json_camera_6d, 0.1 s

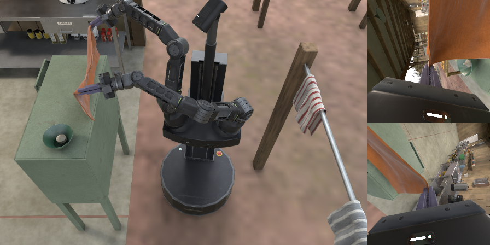R -499 -537 1672, -80 18 57, -53 -66 -54, 3. L -466 -141 1385, -97 23 -11, 14 83 54, 3. Camera 2424, 1 -59 -81
{"right": {"position": [-0.499, -0.537, 1.672], "rotation": [-0.275, 0.731, -0.624, -0.526, -0.658, -0.539], "gripper": 0.003}, "left": {"position": [-0.466, -0.141, 1.385], "rotation": [-0.218, -0.509, 0.833, 0.137, 0.829, 0.542], "gripper": 0.003}}

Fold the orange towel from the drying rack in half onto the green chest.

{"right": {"position": [-0.493, -0.544, 1.662], "rotation": [-0.275, 0.731, -0.625, -0.525, -0.659, -0.539], "gripper": 0.000}, "left": {"position": [-0.459, -0.148, 1.374], "rotation": [-0.228, -0.502, 0.835, 0.114, 0.837, 0.535], "gripper": 0.000}}
